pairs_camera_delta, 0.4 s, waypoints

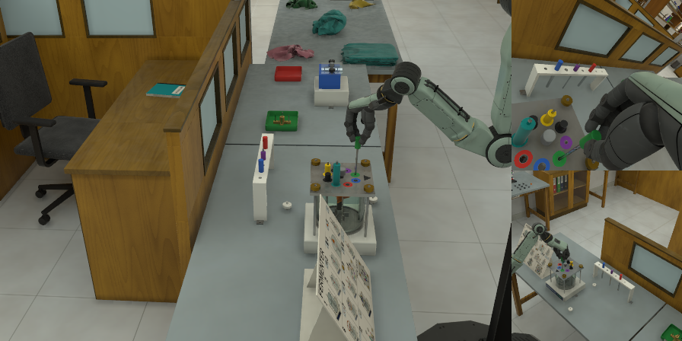R 309 -98 1816, -2 85 52, -57 -44 69, 8, tips 19 43 148, 31 71 150, 8 71 149, -13 51 67. Base. Camera 1151, -3 -87 -49

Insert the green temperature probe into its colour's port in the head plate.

position x=+2 y=+52 z=+30 rotation rx=+0.1 ry=+0.0 rz=+0.0 grip=-8 thumb thumb_x=+1 thumb_y=+10 thumb_z=-3 index index_x=-1 index_y=-6 index_z=-2 middle middle_x=+1 middle_y=-5 middle_z=-2 ring ring_x=+0 ring_y=+0 ring_z=+0 | base forward=+0 left=+0 turn_left=+0.0
